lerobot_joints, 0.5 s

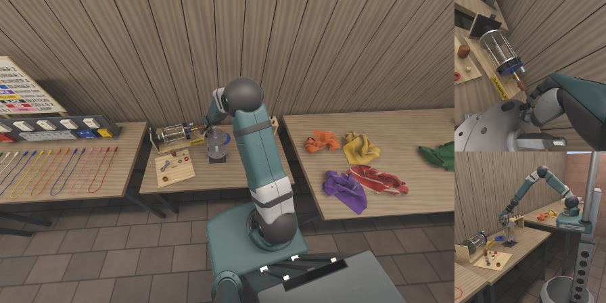R joints -8 41 102 -2 -13, 670 90 236, 7 -13 -99, 95 31 3, 11, tips 15 29 124, 15 65 126, 6 43 72. Torso joints 704. Camera 10 154 926, 56 -15 -82, -26 -96 0
{"j1.pos": -7.8, "j2.pos": 41.0, "j3.pos": 101.6, "j4.pos": -2.2, "j5.pos": -13.0, "grip.pos": 11, "thumb_x.pos": 15.5, "thumb_y.pos": 28.6, "thumb_z.pos": 124.1, "index_x.pos": 15.5, "index_y.pos": 65.4, "index_z.pos": 125.6, "middle_x.pos": 6.2, "middle_y.pos": 43.3, "middle_z.pos": 71.6, "t1.pos": 704.3}

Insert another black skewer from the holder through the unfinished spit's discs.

{"j1.pos": -7.2, "j2.pos": 35.7, "j3.pos": 100.9, "j4.pos": 3.8, "j5.pos": -13.0, "grip.pos": 12, "thumb_x.pos": 15.6, "thumb_y.pos": 28.0, "thumb_z.pos": 124.2, "index_x.pos": 15.5, "index_y.pos": 66.4, "index_z.pos": 125.6, "middle_x.pos": 6.2, "middle_y.pos": 43.3, "middle_z.pos": 74.2, "t1.pos": 704.3}
